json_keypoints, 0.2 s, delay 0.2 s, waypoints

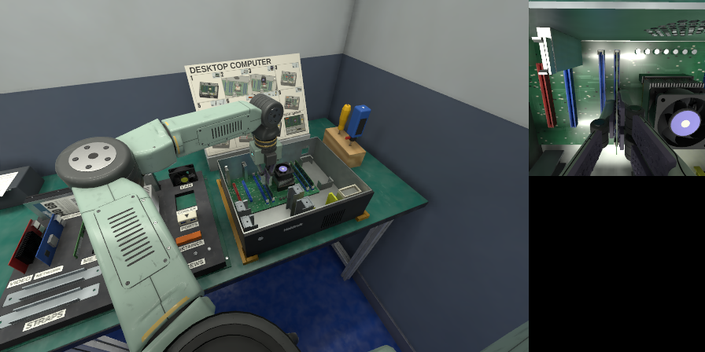R 695 -212 20, 0 0 -100, 1 -100 0, 2. Base. Camera 232 -29 512, 67 -26 -69, -36 -93 0
{"arm": {"points": [694.4, -211.4, 139.6, 694.9, -200.7, 19.5, 695.0, -223.0, 19.6]}, "base": [0.0, 0.0, 0.000]}

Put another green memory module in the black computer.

{"arm": {"points": [694.8, -212.1, 123.9, 694.9, -202.0, 3.9, 695.0, -222.0, 3.9]}, "base": [-0.3, 0.4, 0.000]}
